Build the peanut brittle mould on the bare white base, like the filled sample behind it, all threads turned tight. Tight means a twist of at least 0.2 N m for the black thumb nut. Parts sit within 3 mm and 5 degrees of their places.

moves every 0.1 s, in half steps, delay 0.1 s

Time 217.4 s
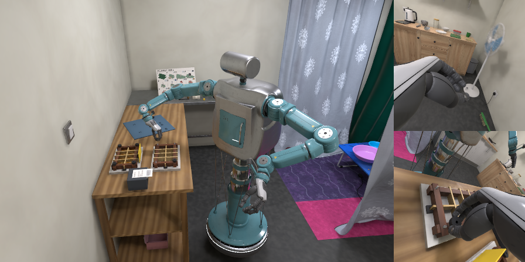C528 R421730657500600500575500434017t515528624i523560625m506561625e459660701 L538701456424557468461500592013t515467624i521439625m504439625e630645498

R502510500
R502512500
R502512499
R500512498
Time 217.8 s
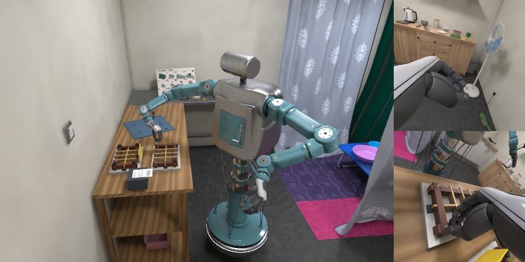C528 R421732657500600500575500434017t515528624i523560625m506561625e459661700 L538701456424557468461500592013t515467624i521439625m504439625e630645498

R500510500
R500510500
R502510500
R502512500
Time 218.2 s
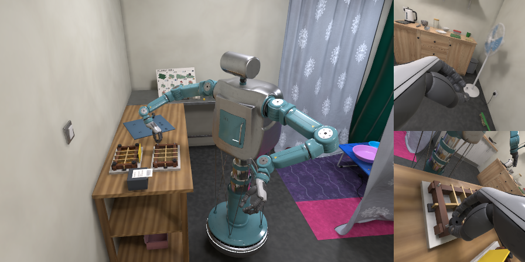C528 R421734657500600500575500434017t515528624i523560625m506561625e459662699 L538701456424557468461500592013t515467624i521439625m504439625e630645498

R500512500
R500512500
R500510500
R500510500
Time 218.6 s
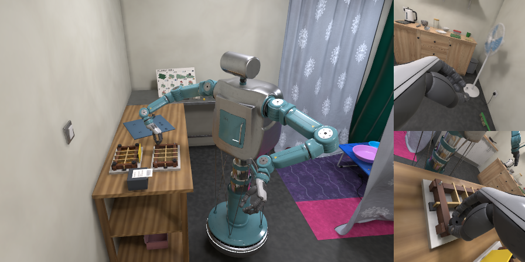C528 R421737657500600500575500434017t515528624i523560625m506561625e459663699 L538701456424557468461500592013t515467624i521439625m504439625e630645498

R500500500
hold
hold
hold
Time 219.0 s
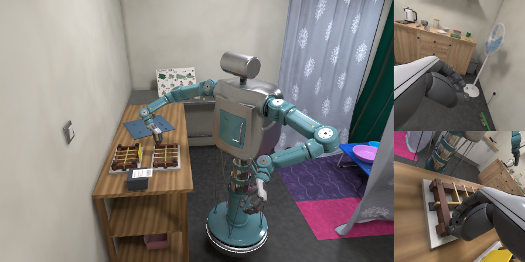C528 R421737657500600500575500434017t515528624i523560625m506561625e459663699 L538701456424557468461500592013t515467624i521439625m504439625e630645498

hold
hold
hold
R500502502
R500504502
